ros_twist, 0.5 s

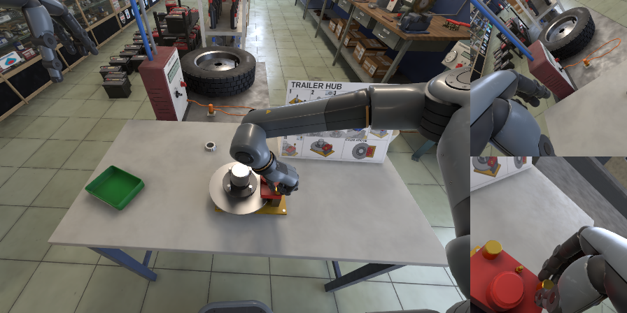R 441 -145 969, -2 1 -100, -7 -100 -1, 10, tips 18 33 123, 25 59 124, 6 60 124, -13 42 57. L 528 297 1317, 0 0 -100, -100 0 0, 96, tips 17 13 122, 29 -106 123, 6 -107 125, -18 -107 121. Head -2 49. Camera 127 -2 1478, 66 -3 -75, -4 -100 0

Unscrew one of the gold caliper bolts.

right_twist: {linear: {x: -0.004, y: 0.000, z: 0.002}, angular: {x: 0.03, y: -0.03, z: 2.00}}
right_gripper: {position: 0.000}
right_thumb: {thumb_x: -0.003, thumb_y: 0.000, thumb_z: -0.001}
right_index: {index_x: 0.000, index_y: 0.000, index_z: 0.000}
right_middle: {middle_x: 0.000, middle_y: 0.000, middle_z: 0.000}
right_ring: {ring_x: 0.000, ring_y: 0.003, ring_z: -0.001}
left_twist: {linear: {x: 0.001, y: 0.000, z: 0.000}, angular: {x: 0.00, y: 0.00, z: 0.00}}
left_gripper: {position: 0.096}
left_thumb: {thumb_x: 0.000, thumb_y: 0.000, thumb_z: 0.000}
left_index: {index_x: 0.000, index_y: 0.000, index_z: 0.000}
left_middle: {middle_x: 0.000, middle_y: 0.000, middle_z: 0.000}
left_ring: {ring_x: 0.000, ring_y: 0.000, ring_z: 0.000}
head: {pan: 0.00, tilt: 0.00}
